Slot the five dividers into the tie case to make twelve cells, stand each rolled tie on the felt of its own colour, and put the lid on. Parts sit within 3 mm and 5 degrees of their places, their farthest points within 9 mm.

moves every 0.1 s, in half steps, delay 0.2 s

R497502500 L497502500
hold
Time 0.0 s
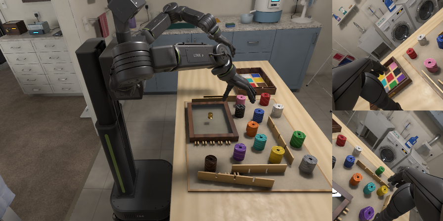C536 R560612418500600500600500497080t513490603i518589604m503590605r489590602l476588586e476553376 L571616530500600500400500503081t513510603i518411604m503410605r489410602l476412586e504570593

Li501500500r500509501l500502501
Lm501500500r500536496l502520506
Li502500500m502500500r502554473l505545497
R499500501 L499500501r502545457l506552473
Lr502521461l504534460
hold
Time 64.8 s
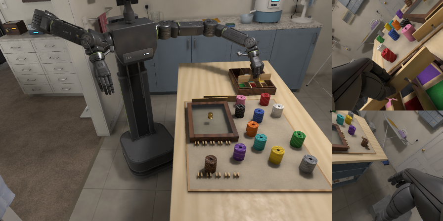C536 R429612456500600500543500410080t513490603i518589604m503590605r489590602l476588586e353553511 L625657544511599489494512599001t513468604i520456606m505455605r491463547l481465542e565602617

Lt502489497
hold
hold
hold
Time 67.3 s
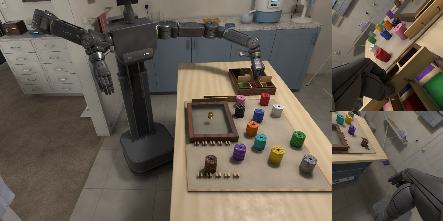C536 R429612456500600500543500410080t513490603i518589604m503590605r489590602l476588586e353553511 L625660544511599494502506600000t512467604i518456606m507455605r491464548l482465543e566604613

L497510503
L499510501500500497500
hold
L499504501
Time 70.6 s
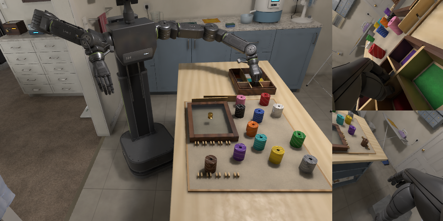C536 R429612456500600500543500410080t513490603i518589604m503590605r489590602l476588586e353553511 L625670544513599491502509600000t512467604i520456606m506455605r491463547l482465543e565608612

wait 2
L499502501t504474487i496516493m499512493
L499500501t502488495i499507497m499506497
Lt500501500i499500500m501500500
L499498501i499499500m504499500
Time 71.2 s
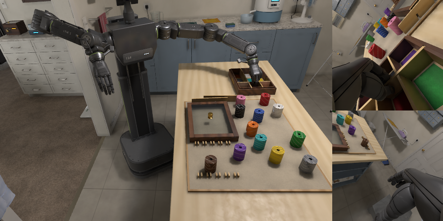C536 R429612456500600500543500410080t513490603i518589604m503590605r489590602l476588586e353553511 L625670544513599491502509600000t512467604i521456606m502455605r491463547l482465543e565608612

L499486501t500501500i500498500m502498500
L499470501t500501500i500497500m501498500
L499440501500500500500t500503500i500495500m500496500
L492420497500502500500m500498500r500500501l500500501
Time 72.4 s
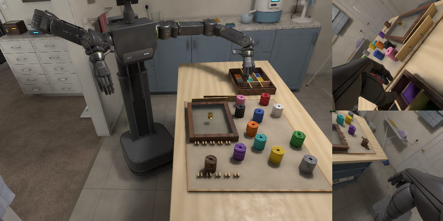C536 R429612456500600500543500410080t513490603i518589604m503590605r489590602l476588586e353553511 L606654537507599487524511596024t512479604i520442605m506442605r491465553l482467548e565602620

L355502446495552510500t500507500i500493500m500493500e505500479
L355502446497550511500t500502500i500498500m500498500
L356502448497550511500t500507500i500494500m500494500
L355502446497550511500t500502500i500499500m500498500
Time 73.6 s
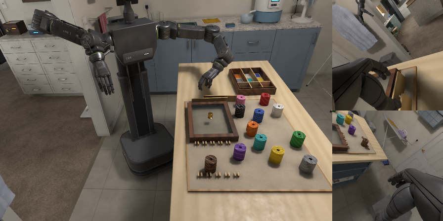C536 R429612456500600500543500410080t513490603i518589604m503590605r489590602l476588586e353553511 L542654512481597488582522552054t512494604i520427605m505427606r492466556l482467550e566607602

L461512487
hold
hold
hold
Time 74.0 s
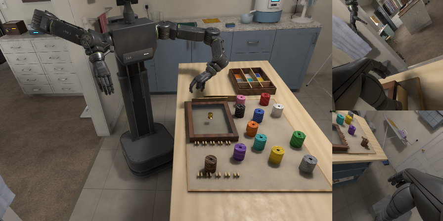C536 R429612456500600500543500410080t513490603i518589604m503590605r489590602l476588586e353553511 L532655509477597490588525541059t512496604i520424605m505425605r492466556l482467550e565609593

hold
L499514501
L497528503
L497542503
L500546503
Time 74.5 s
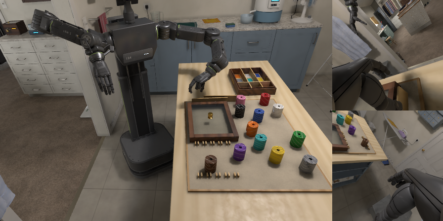C536 R429612456500600500543500410080t513490603i518589604m503590605r489590602l476588586e353553511 L532656508477597490588525541059t512497604i520424605m505425605r492466556l482467550e565609593

L503542503
L507534502
L514522501
L520512501
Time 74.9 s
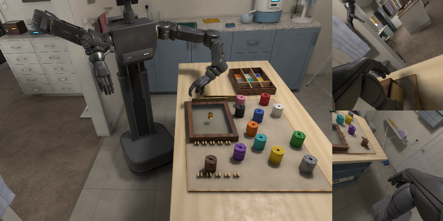C536 R429612456500600500543500410080t513490603i518589604m503590605r489590602l476588586e353553511 L532662509477597490588525541059t512497604i520424605m505425605r492466556l482467550e564612592

L528504498
L537502499
L541502497
L544502497
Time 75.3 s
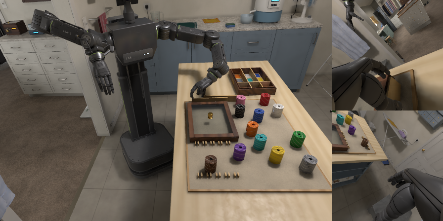C536 R429612456500600500543500410080t513490603i518589604m503590605r489590602l476588586e353553511 L535664508477597490588525541059t512497604i520424605m505425605r492466556l482467550e564613591

L547502497
L547502497e499492487
L543502499e499494487
L534500498
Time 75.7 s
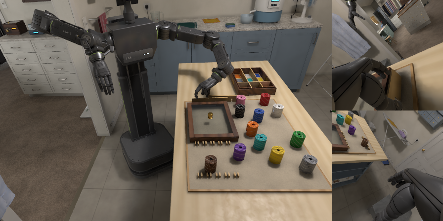C536 R429612456500600500543500410080t513490603i518589604m503590605r489590602l476588586e353553511 L542664508477597490588525541059t512497604i520424605m505425605r492466556l482467550e563613590

L517494501
L501488501
L491480503
L491476503
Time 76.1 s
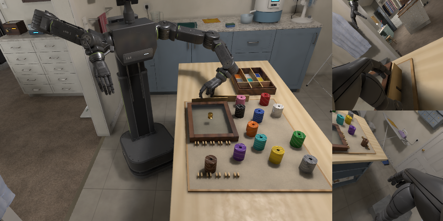C536 R429612456500600500543500410080t513490603i518589604m503590605r489590602l476588586e353553511 L547664507477597490588525541059t512497604i520424605m505425605r492466556l482467550e563612589

L493480501
hold
L499496501
hold
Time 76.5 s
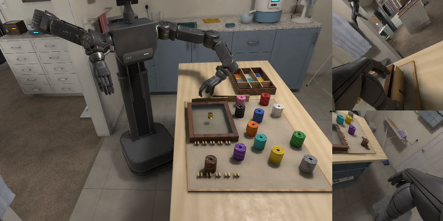C536 R429612456500600500543500410080t513490603i518589604m503590605r489590602l476588586e353553511 L546661507477597490588525541059t512497604i520424605m505425605r492466556l482467550e564611590

hold
hold
L503486503
L507474502500498500500t500498500i500502500m500502500
L517464501503488497500t500495500
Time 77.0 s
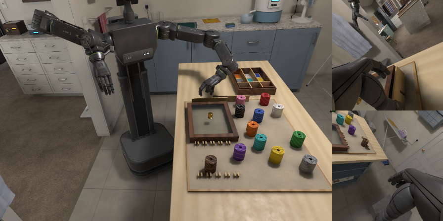C536 R429612456500600500543500410080t513490603i518589604m503590605r489590602l476588586e353553511 L546660507477597490588525541059t512497604i520424605m505425605r492466556l482467550e564611590

L525466501504476496500t500497500
L535472503507464493500t500496500i500502500m500502500
L547478503510456493500t501487499i499507500m500507499r500500498l500500498
L559484505510450493500t500496500i500504500m500505500r500501500l501500500
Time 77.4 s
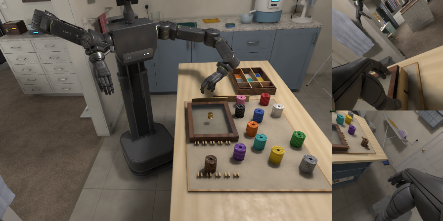C536 R429612456500600500543500410080t513490603i518589604m503590605r489590602l476588586e353553511 L549655507480597490584522550054t513493604i520426605m505427605r492466556l482467550e565608592

L569488504510448493500t500496500i500505500m500505500r500500501l500500501
L581492504509448492500t500499500i500501500m500501500r500500501l500500501e506476524
L589496505509448492500t500490499i500505500m500504499r500499499l500500499
L592500505510448490500t500497500m500505500r500500499l501500500
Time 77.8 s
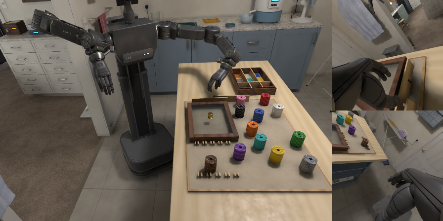C536 R429612456500600500543500410080t513490603i518589604m503590605r489590602l476588586e353553511 L559653508486599491569516571041t513486604i520432605m505433605r492466556l482467550e566606597

L590504503510448490500t500497500i500505500
L581508504512448492500i500505500m500504501r500500501l500500501
L571510503509448492500t500498500i500502500m500501500
L557514502509448492500t501488498i500506499m500506499r500500499l500500499
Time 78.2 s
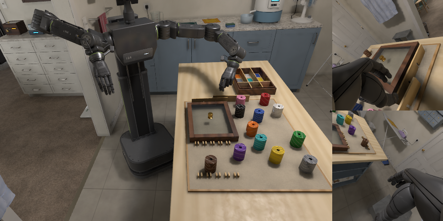C536 R429612456500600500543500410080t513490603i518589604m503590605r489590602l476588586e353553511 L573653508492599494548509587031t513482604i520438605m505438605r492466555l482467550e566603599

L544518503510448490500t500497500i500505500m500505500r500501500l501500500
L530520503509450492500t500498500i500505500m500505500r500501500l501500500
L517522501509456492500i500500501m501500500r500500501l500500501
L507516502506468495500t500492498i500504499m500504498r500499499l500500499
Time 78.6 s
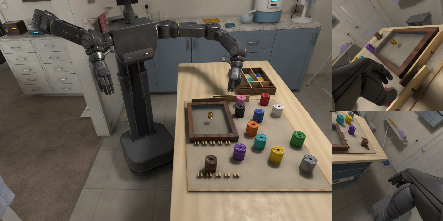C536 R429612456500600500543500410080t513490603i518589604m503590605r489590602l476588586e353553511 L580655508496600497526503597020t513475604i520443605m505442605r492467555l482467550e566603600

L501512501t499501501i500502500m500502500r500499500l499500500
Lt500497500i500504499m500503500
Lt501489497i499507498m500506498r500500498l500500498
Lt500502500i500499500m500500501r500500501l501500500
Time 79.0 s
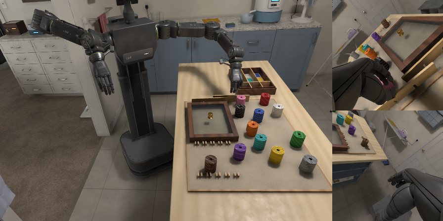C536 R429612456500600500543500410080t513490603i518589604m503590605r489590602l476588586e353553511 L582658508499600500509500600016t513474604i520446605m505445605r492466555l482467550e566602601

L499500501m500498501r500500501
L499502501t499508502r500500501
L497516503
L498534504
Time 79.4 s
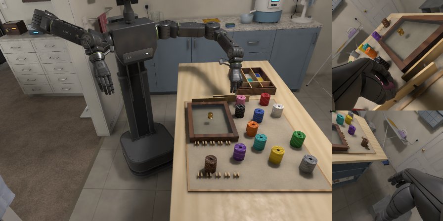C536 R429612456500600500543500410080t513490603i518589604m503590605r489590602l476588586e353553511 L582658508500600500509500600017t513475604i520445605m505446605r492466556l482467550e566602602

L497552506
L498560504t500497500i500502500m500503500e499512490
L497556503t500495500i500504500m500505500
L499544501t500495500i500504500m500505500
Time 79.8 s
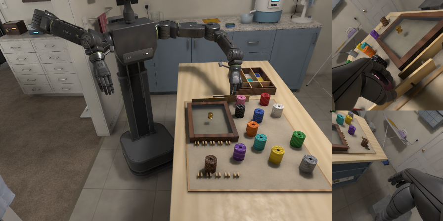C536 R429612456500600500543500410080t513490603i518589604m503590605r489590602l476588586e353553511 L582662509500600500509500600018t512476604i520445605m505445605r492466555l482467550e566603601

L500528503t500496500i500504500m500505500
L498516504t500496500i500504500m500505500
L500504506t500496500i500504500m500505500
L498498507t500496500i500505500m500505500
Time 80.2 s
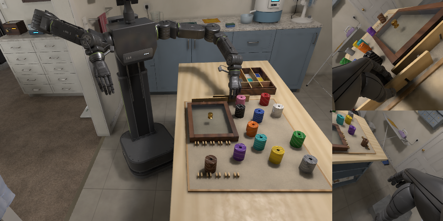C536 R429612456500600500543500410080t513490603i518589604m503590605r489590602l476588586e353553511 L582669509500600500509500600006t513470604i520450605m505452605r492466555l482467550e566605600

L500494508t500501500i500505500m500501500
L500492511i500505500m500500499
L500490511t500495499i500501500m500503499
L500490508t501489497i499501499m500505498r500500499l500500499
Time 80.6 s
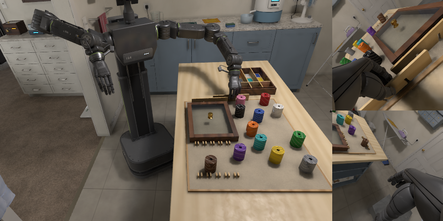C536 R429612456500600500543500410080t513490603i518589604m503590605r489590602l476588586e353553511 L582668510500600500509500600004t512471605i520455606m505454606r492466555l482467550e566604601

L500492506t502486495i499502498m499507497r500500497l500500498
Lt501488496i499504498m499506497
Li499506498l501500498
Lr500500498l501500498
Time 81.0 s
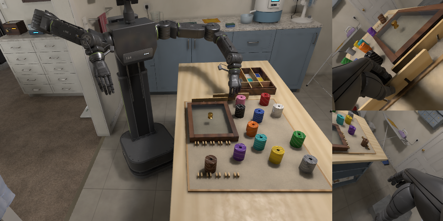C536 R429612456500600500543500410080t513490603i518589604m503590605r489590602l476588586e353553511 L582667511500600500509500600001t513467604i520454605m505455606r492466553l482467548e566604602

Lr500500498
hold
L499498501m500506497r500500498l500500498
L499484501
L499464501
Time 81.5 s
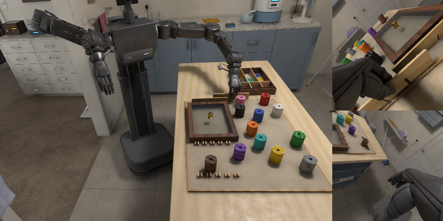C536 R429612456500600500543500410080t513490603i518589604m503590605r489590602l476588586e353553511 L582667511500600500509500600001t513468604i520454606m505455606r492466551l483467546e566604602

L500434503r500499498l500499499
L505408509
L526400534
L552410561
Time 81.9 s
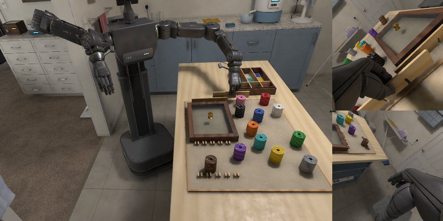C536 R429612456500600500543500410080t513490603i518589604m503590605r489590602l476588586e353553511 L582663511500600500509500600001t513468604i520454606m506455606r492466549l482467544e566603603

L577434592500498500500r499499499l500499499
L594460610
L599480618500496500500
L602492621
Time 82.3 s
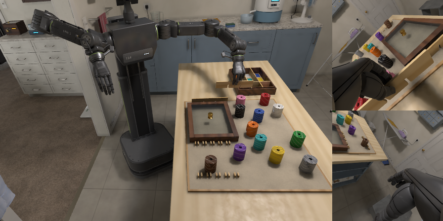C536 R429612456500600500543500410080t513490603i518589604m503590605r489590602l476588586e353553511 L588649518500600500509500600001t513468604i520454606m506455606r492465548l482466544e566599609

L603498623500496500500
L606500623
L603506623500496500500
L600514620
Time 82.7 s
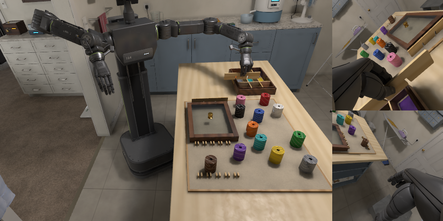C536 R429612456500600500543500410080t513490603i518589604m503590605r489590602l476588586e353553511 L605646537499600500507500600001t513468604i520454606m506455606r491465548l482465543e565599620

L589530608501496499500
L576544591501496499500
L550552563
L528552536e503508483
